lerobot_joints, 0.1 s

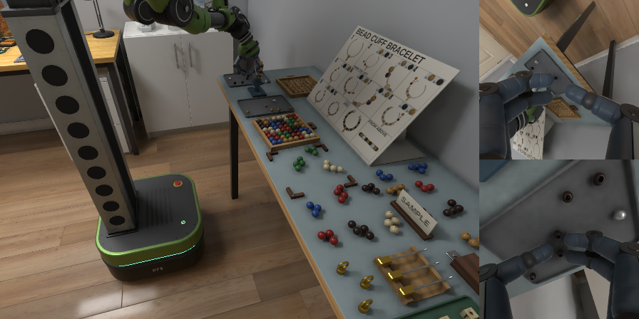R joints -44 28 52 -37 -66 -98, 535 148 824, 0 9 -100, -91 42 4, 13, tips 0 -16 129, 12 14 130, -12 14 130. L joints 29 3 109 12 -88 -155, 473 343 961, 0 -50 -87, 71 61 -35, 13, tips 0 15 130, 12 -15 131, -12 -14 131. Torso joints 716. Base. Camera 190 -990 1308, 20 75 -63, 97 -26 0
{"right_j1.pos": -44.1, "right_j2.pos": 28.1, "right_j3.pos": 52.1, "right_j4.pos": -37.1, "right_j5.pos": -65.6, "right_j6.pos": -97.7, "right_grip.pos": 10, "right_thumb_x.pos": 0.0, "right_thumb_y.pos": -15.6, "right_thumb_z.pos": 129.2, "right_index_x.pos": 11.5, "right_index_y.pos": 14.2, "right_index_z.pos": 130.4, "right_middle_x.pos": -11.5, "right_middle_y.pos": 14.2, "right_middle_z.pos": 130.4, "left_j1.pos": 29.0, "left_j2.pos": 3.3, "left_j3.pos": 109.0, "left_j4.pos": 12.1, "left_j5.pos": -87.9, "left_j6.pos": -154.5, "left_grip.pos": 10, "left_thumb_x.pos": 0.0, "left_thumb_y.pos": 15.3, "left_thumb_z.pos": 129.6, "left_index_x.pos": 11.5, "left_index_y.pos": -14.6, "left_index_z.pos": 131.2, "left_middle_x.pos": -11.5, "left_middle_y.pos": -14.0, "left_middle_z.pos": 130.6, "t1.pos": 716.1, "forward.pos": 0.0, "left.pos": 0.0, "turn_left.pos": 0.0}

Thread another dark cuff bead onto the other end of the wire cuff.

{"right_j1.pos": -44.1, "right_j2.pos": 28.5, "right_j3.pos": 49.6, "right_j4.pos": -37.7, "right_j5.pos": -63.9, "right_j6.pos": -96.3, "right_grip.pos": 10, "right_thumb_x.pos": 0.0, "right_thumb_y.pos": -15.8, "right_thumb_z.pos": 129.3, "right_index_x.pos": 11.5, "right_index_y.pos": 14.4, "right_index_z.pos": 130.2, "right_middle_x.pos": -11.5, "right_middle_y.pos": 14.4, "right_middle_z.pos": 130.2, "left_j1.pos": 29.0, "left_j2.pos": 3.3, "left_j3.pos": 109.0, "left_j4.pos": 12.1, "left_j5.pos": -87.9, "left_j6.pos": -154.5, "left_grip.pos": 10, "left_thumb_x.pos": 0.0, "left_thumb_y.pos": 15.4, "left_thumb_z.pos": 129.6, "left_index_x.pos": 11.5, "left_index_y.pos": -14.9, "left_index_z.pos": 131.2, "left_middle_x.pos": -11.5, "left_middle_y.pos": -13.7, "left_middle_z.pos": 130.9, "t1.pos": 716.1, "forward.pos": 0.1, "left.pos": 0.0, "turn_left.pos": 0.0}
